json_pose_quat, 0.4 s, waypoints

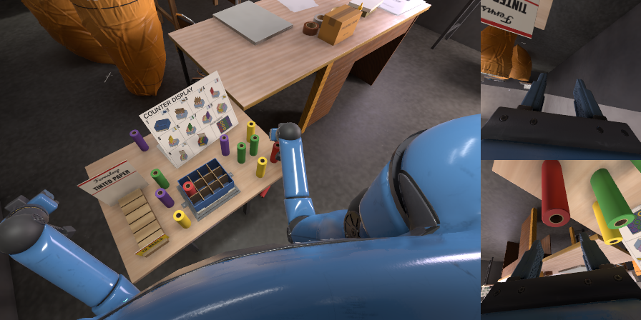R 564 -373 1023, 54 -22 -81, 37 93 -1, 63. L 474 458 1189, 68 41 -60, -52 86 0, 47. Base. Camera 94 -23 1755, 48 -17 -86, -34 -94 0
{"right": {"position": [0.564, -0.373, 1.023], "rotation": [0.298, 0.178, 0.936, -0.062], "gripper": 0.063}, "left": {"position": [0.474, 0.458, 1.189], "rotation": [0.430, -0.241, 0.862, 0.120], "gripper": 0.047}, "base": [0.000, 0.000, 0.000]}

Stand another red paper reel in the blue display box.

{"right": {"position": [0.532, -0.357, 1.032], "rotation": [0.211, 0.110, 0.971, -0.028]}}
